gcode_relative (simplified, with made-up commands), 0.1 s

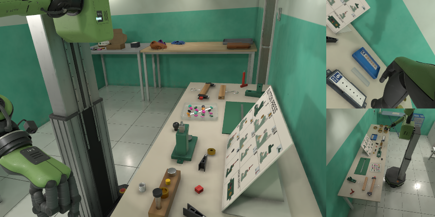R 428 -586 236, 17 -27 -95, 98 17 13, 28, tips 15 17 124, 15 76 125, 6 44 74, -10 40 65. Base. Camera 748 -769 574, -41 82 -41, 91 42 -6

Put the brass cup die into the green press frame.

G91 G1 X-1.8 Y4.9 Z-5.5 A-2.8 B-0.4 C1.0 S30.5
